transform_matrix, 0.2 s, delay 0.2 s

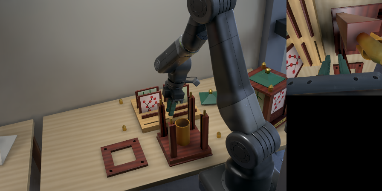R 461 110 128, 1 23 -97, -100 6 0, 20. Camera -479 452 899, 80 -20 -56, -31 -95 -10
matrix: -0.060 -0.998 0.014 0.461 -0.972 0.062 0.229 0.110 -0.229 0.000 -0.973 0.128; gripper: 0.020

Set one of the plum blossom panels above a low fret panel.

matrix: -0.063 -0.998 0.005 0.562 -0.995 0.063 0.082 0.110 -0.082 0.000 -0.997 0.169; gripper: 0.026
